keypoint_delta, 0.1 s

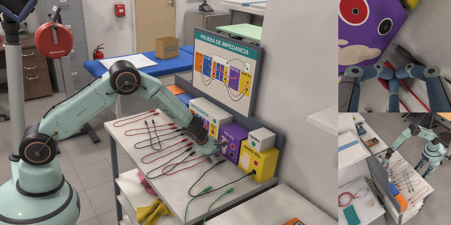R 215 801 1093, 46 82 34, -65 57 -50, 5, tips 0 -11 130, 9 4 132, -9 4 132. Camera 1677, 0 47 88, 100 -1 0

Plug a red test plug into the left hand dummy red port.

R499486500497503497503497502t500502499i494498496m506498496
